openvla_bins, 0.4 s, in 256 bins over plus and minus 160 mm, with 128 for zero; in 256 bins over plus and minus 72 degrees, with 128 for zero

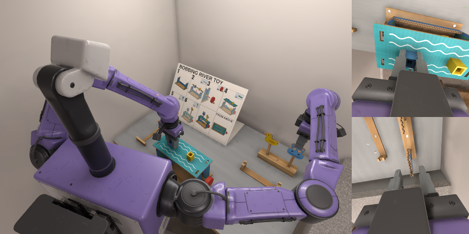R 488 98 853, 6 72 70, 69 -54 49, 36. L -13 114 941, 7 72 69, 73 44 -53, 22. Base. Camera 898, -7 -71 -70

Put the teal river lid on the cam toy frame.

128 128 128 128 128 128 99 129 130 132 128 129 129 1 128 128 128
